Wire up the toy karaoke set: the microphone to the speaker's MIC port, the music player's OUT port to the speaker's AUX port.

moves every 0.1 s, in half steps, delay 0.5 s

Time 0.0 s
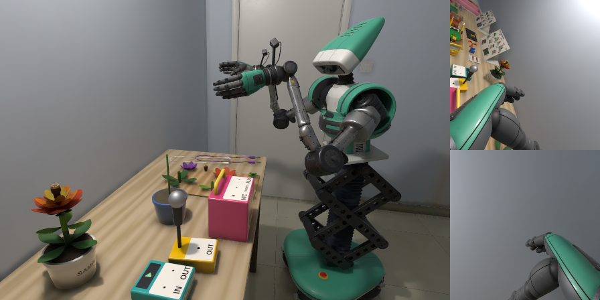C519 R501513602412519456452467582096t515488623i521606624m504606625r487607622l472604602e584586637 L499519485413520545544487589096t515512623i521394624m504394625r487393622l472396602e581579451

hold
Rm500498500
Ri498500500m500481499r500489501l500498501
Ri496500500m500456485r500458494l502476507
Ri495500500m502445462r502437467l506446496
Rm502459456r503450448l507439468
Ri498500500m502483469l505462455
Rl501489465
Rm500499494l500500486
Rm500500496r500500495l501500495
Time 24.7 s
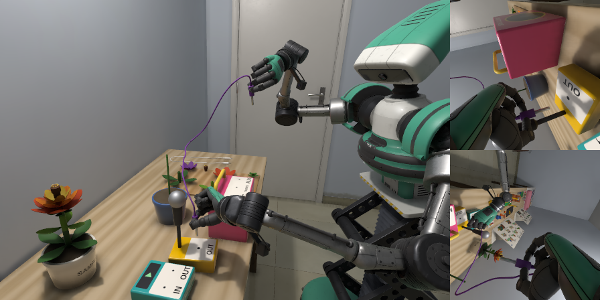C519 R515520443412547495506500400002t517534606i520558607m506545563r490543556l478542550e565553527 L478599395414549514483500401003t518467606i520442608m506454562r490457556l478458550e594587347

L503526505503500505500e512512501
L505532505505498505500e514514502
L503532503505500505500
L503526503
L501518502
hold
L500502500
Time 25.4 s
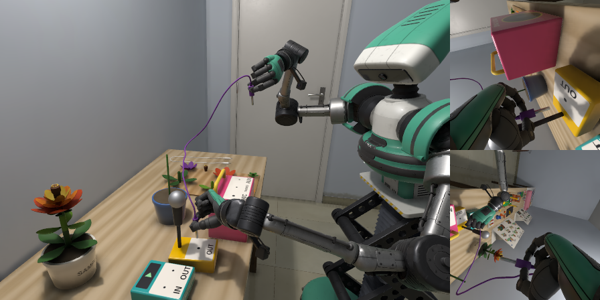C519 R515520443412547495506500400002t517534606i520558607m506545563r490543556l478542550e565553527 L478602395413547515484501401003t518467606i520442608m506454562r490457556l478458550e595589348

hold
hold
hold
hold
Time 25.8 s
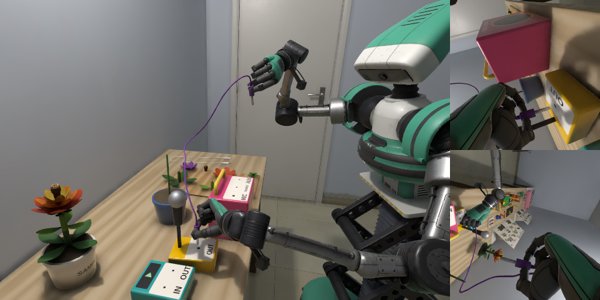C519 R515520443412547494506500400002t517534606i520558607m506545563r490543556l478542550e565553527 L479607396412545516483502401003t518467606i520442608m506454562r490457556l478458550e596591349

hold
hold
hold
hold
hold
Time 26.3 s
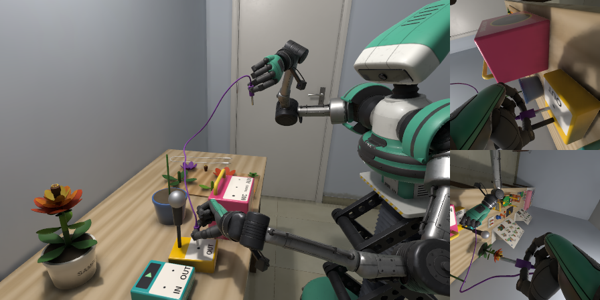C519 R515520443412547495506500400002t517534606i520558607m506545563r490543556l478542550e565553527 L479607396412545516483502401003t518467606i520442608m506454562r490457556l478458550e596591349

L500504500
L500508500
L502510501
L502508501
L500506500
L500506500
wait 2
L500498500
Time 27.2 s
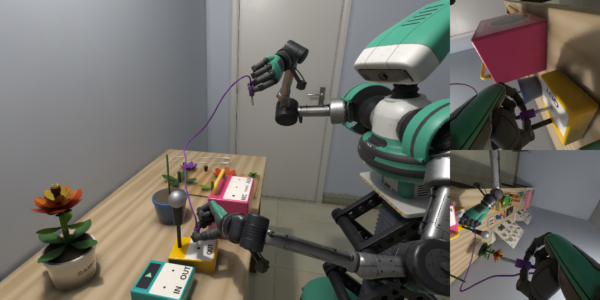C519 R515520443412547495506500400002t517534606i520558607m506545563r490543556l478542550e565553527 L479609396412545516483502401003t518467606i520442608m506454562r490457556l478458550e597592350

hold
hold
hold
hold
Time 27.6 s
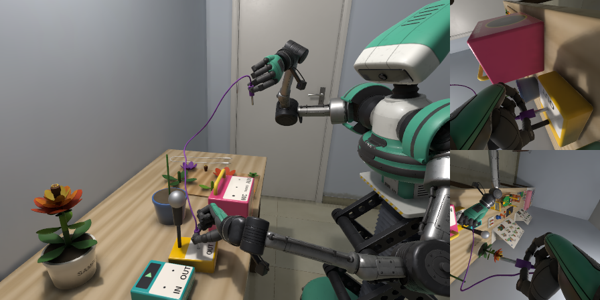C519 R515520443412547495506500400002t517534606i520558607m506545563r490543556l478542550e565553527 L479610396412545516483502401003t518467606i520442608m506454562r490457556l478458550e597592350

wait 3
L503502497501498502500
L504506493505498505500
L505510491507500506500
L504512493
L503512497501500502500
L502516499t502490495i501510495m500501501
